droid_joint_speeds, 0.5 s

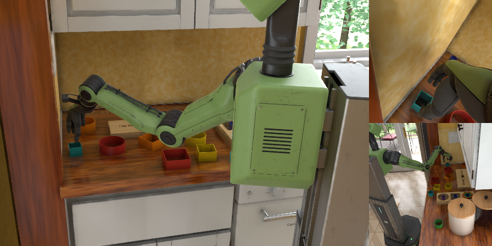R joints 42 27 71 -83 49, 655 -439 78, 14 9 -99, 53 -85 0, 58, tips 15 10 124, 24 84 125, 6 83 125, -10 41 66. Torso joints 750. Base. Camera 156 883 710, 8 -92 -39, -99 -10 2

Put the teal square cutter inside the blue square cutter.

[-0.08, -0.02, -0.11, 0.19, 0.02, 0.39, 0.000, 0.000, 0.000, 0.000, 0.000, 0.000, 0.000, 0.000, 0.000, 0.000, 0.000, 0.000, 0.000, 0.000, 0.000, 0.000]
